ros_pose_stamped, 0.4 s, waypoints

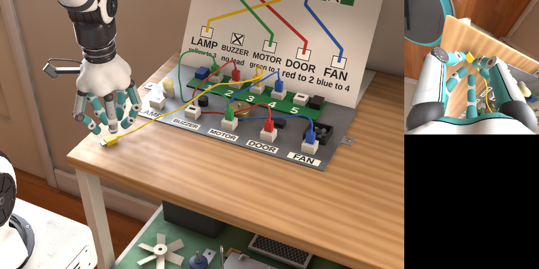R 479 95 869, 0 0 -100, 87 -49 0, 39, tips 0 -33 147, 15 -5 146, 15 20 147, -14 20 147, -15 -5 147. Base. Camera -264 -532 1583, 68 39 -62, 47 -88 -4
pose: {position: {x: 0.4793, y: 0.0945, z: 0.8690}, orientation: {x: 0.864, y: 0.503, z: 0.000, w: 0.002}}
gripper: {position: 0.0385}
thumb: {thumb_x: 0.0000, thumb_y: -0.0325, thumb_z: 0.1465}
index: {index_x: 0.0153, index_y: -0.0048, index_z: 0.1463}
middle: {middle_x: 0.0146, middle_y: 0.0199, middle_z: 0.1468}
ring: {ring_x: -0.0144, ring_y: 0.0198, ring_z: 0.1470}
little: {little_x: -0.0154, little_y: -0.0053, little_z: 0.1470}
base: {forward: 0.0000, left: 0.0000, turn_left: 0.000}

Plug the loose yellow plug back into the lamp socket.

pose: {position: {x: 0.4810, y: 0.0925, z: 0.8387}, orientation: {x: 0.868, y: 0.496, z: 0.000, w: 0.002}}
gripper: {position: 0.0383}
thumb: {thumb_x: 0.0000, thumb_y: -0.0323, thumb_z: 0.1466}
index: {index_x: 0.0154, index_y: -0.0047, index_z: 0.1463}
middle: {middle_x: 0.0147, middle_y: 0.0198, middle_z: 0.1468}
ring: {ring_x: -0.0144, ring_y: 0.0196, ring_z: 0.1470}
little: {little_x: -0.0157, little_y: -0.0055, little_z: 0.1470}
base: {forward: 0.0001, left: 0.0000, turn_left: 0.000}
